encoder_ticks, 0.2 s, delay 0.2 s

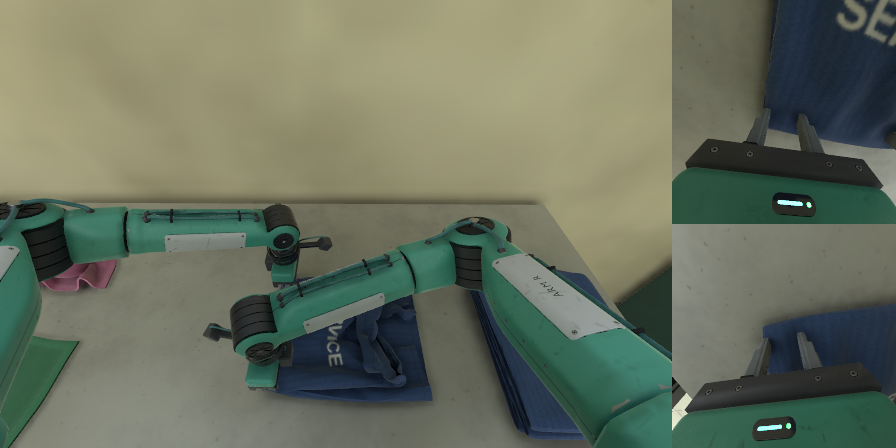R joints 68 0 -103 105 65 -83 20, 343 125 829, 0 1 -100, 100 -2 0, 40. L joints 76 31 -102 99 75 -73 -21, 546 111 830, -1 -1 -100, -100 4 1, 40. Torso joints 682. Base. Head 0 46. Camera 136 1 1474, 69 0 -72, 0 -100 0
2825,2048,871,3240,2789,1104,2277,40,2912,2402,890,3169,2903,1219,1805,40,682,0,0,2048,2047,2569

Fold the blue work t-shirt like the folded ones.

2822,2048,868,3235,2785,1108,2274,40,2905,2399,888,3163,2898,1224,1803,40,682,0,0,2048,2047,2569
